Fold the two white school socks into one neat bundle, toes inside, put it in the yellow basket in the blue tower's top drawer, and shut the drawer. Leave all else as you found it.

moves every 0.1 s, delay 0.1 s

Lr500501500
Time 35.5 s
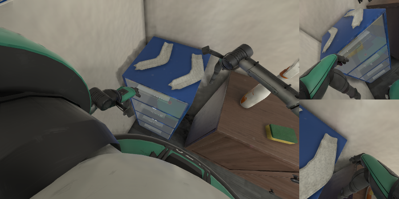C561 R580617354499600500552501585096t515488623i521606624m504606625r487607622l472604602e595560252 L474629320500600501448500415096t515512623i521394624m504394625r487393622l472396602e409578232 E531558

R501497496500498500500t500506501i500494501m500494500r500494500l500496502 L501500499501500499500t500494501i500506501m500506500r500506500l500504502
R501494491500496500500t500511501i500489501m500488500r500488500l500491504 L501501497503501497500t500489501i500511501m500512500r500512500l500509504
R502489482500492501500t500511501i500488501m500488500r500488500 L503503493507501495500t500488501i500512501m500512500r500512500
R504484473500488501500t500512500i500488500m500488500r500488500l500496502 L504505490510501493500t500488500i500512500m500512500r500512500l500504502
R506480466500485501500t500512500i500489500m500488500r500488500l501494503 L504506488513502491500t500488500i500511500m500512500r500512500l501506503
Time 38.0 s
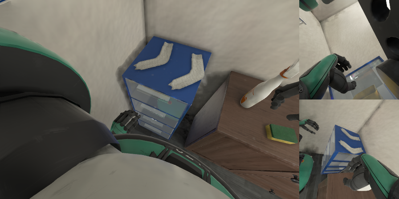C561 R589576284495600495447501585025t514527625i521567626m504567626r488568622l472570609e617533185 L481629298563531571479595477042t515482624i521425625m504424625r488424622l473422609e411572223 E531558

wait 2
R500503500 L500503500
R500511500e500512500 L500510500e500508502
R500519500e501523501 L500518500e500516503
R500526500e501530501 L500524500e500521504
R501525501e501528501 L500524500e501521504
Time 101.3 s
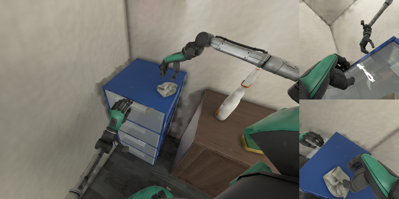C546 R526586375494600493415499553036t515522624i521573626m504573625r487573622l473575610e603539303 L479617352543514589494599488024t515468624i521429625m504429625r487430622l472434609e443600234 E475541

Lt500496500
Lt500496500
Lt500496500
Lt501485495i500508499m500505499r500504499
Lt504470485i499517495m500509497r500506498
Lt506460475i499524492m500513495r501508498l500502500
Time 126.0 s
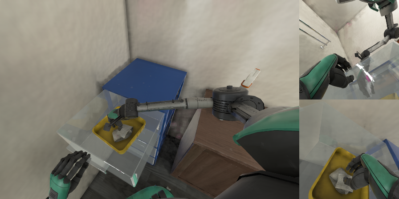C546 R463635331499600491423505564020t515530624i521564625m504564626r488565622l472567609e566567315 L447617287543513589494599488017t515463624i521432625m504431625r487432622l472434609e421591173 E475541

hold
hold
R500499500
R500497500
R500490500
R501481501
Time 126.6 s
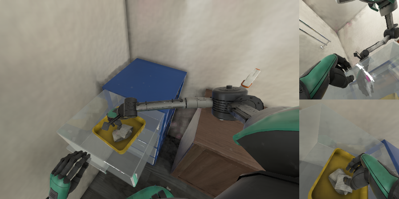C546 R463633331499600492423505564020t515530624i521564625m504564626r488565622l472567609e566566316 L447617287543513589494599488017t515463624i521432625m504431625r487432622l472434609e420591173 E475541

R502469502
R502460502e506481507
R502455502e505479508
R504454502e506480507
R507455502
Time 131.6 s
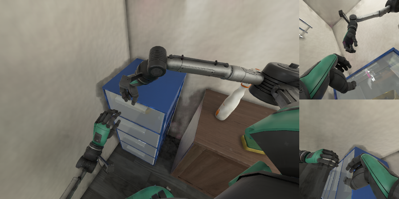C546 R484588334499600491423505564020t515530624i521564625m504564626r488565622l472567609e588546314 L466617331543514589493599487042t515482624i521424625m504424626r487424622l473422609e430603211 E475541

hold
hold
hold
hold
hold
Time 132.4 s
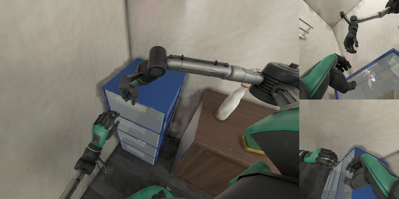C546 R484588334499600491423505564020t515530624i521564625m504564626r488565622l472567609e588546314 L466617331544514589494599487042t515482624i521425625m504424626r487424622l473422609e430603211 E475541

done
